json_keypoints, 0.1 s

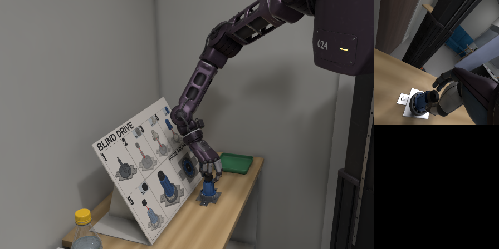R 240 -347 73, 1 1 -100, -42 91 0, 34, tips 13 16 105, 20 62 105, 6 62 105, -8 34 56, -18 34 49. Base. Camera 728 666 674, -36 -86 -36, -92 39 -2
{"arm": {"points": [238.6, -347.9, 193.1, 250.7, -371.4, 73.0, 228.4, -322.6, 73.2], "thumb": [12.7, 16.1, 104.7], "index": [19.8, 62.4, 105.2], "middle": [5.6, 62.1, 105.1], "ring": [-8.5, 33.9, 55.5], "little": [-18.4, 33.6, 49.2]}, "base": [0.0, 0.0, 0.000]}

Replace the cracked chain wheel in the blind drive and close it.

{"arm": {"points": [240.6, -347.2, 193.7, 262.0, -363.1, 73.7, 219.9, -330.4, 73.7], "thumb": [12.6, 16.2, 104.6], "index": [19.8, 62.6, 105.4], "middle": [5.6, 62.4, 105.3], "ring": [-8.5, 33.9, 55.6], "little": [-18.2, 33.8, 48.7]}, "base": [0.1, 0.0, 0.000]}
